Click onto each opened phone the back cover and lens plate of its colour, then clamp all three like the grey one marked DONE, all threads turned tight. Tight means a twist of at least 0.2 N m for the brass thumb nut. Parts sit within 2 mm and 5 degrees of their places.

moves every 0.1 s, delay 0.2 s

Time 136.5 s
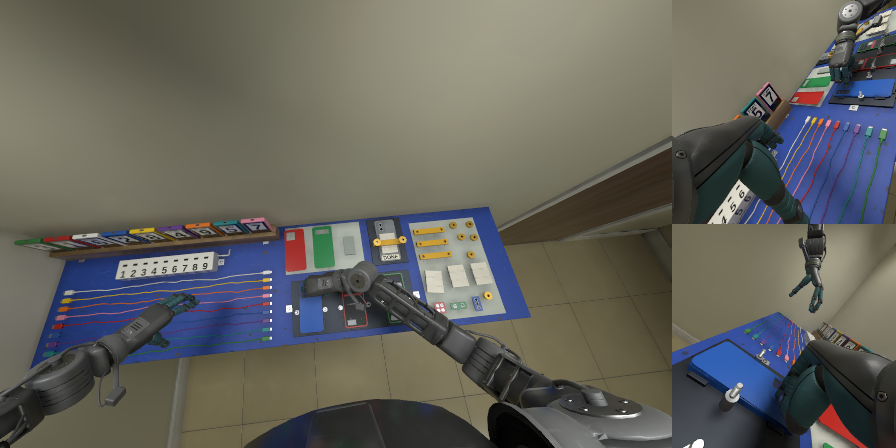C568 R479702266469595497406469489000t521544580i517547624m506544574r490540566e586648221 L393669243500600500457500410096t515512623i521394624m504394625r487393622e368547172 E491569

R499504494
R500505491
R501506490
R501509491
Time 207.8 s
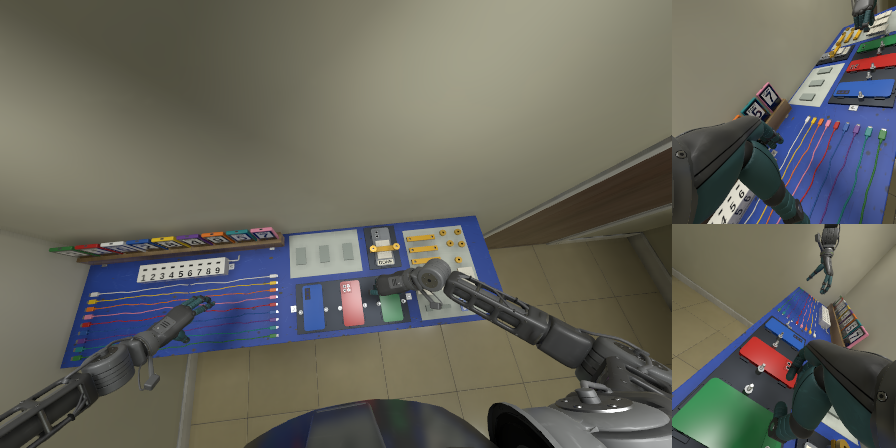C569 R545706268500600500401500490021t517522607i517572608m506543574r490541566e629617223 L393689244501600500456500410096t515512623i521394624m504394625r487393622e364567175 E491569

R556500493
R556501493
R556500493
R556500493
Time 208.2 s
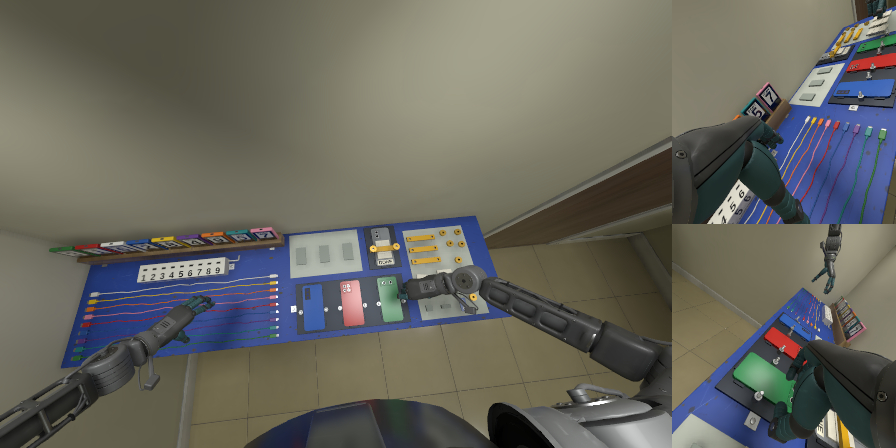C569 R568706265500600500401500489021t517522607i517572608m506543574r490541566e639601221 L393689244501600500456500410096t515512623i521394624m504394625r487393622e364567175 E491569

R556500493
R555501492
R555501492
R553503493
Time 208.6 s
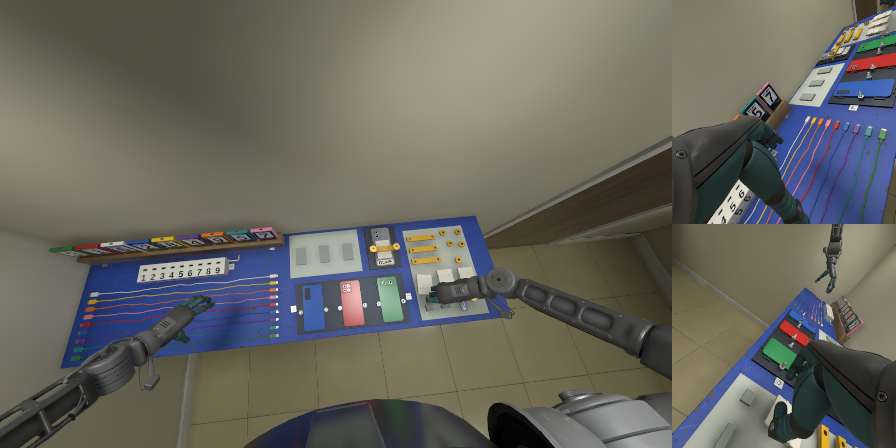C569 R592706262500600500401500488021t517522607i517572608m506543574r490541566e644587222 L393689244501600500456500410096t515512623i521394624m504394625r487393622e364567175 E491569

R549507494
R536521495
R521533496
R507533498500499500500
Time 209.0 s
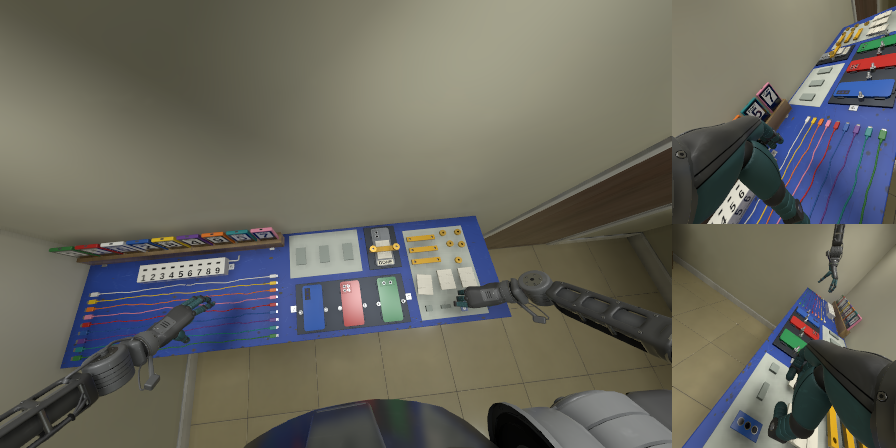C569 R614708259499600500401499488021t517522607i517572608m506543574r490541566e645583221 L393689244501600500456501410096t515512623i521394624m504394625r487393622e364567175 E491569

R503523499
R502511500
R500504500
hold
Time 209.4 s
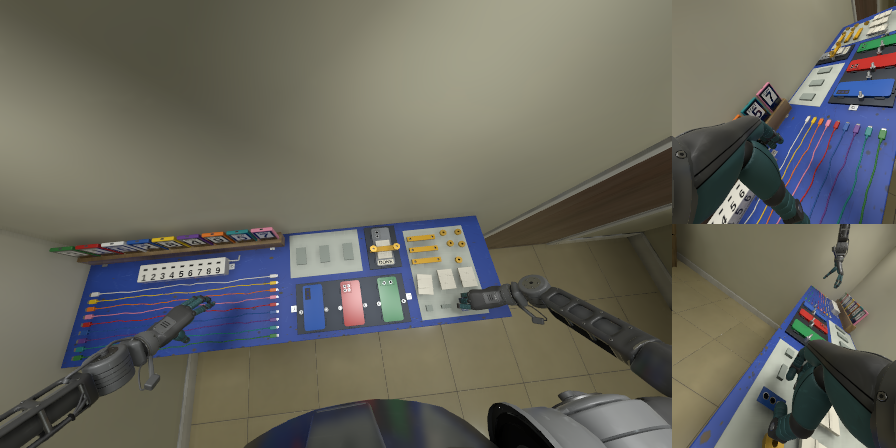C569 R620720258499600500401499488021t517522607i517572608m506543574r490541566e640598215 L393689244500600500456500410096t515512623i521394624m504394625r487393622e364567175 E491569

hold
R500505500500501500500
R499511500
R498515500500501499500
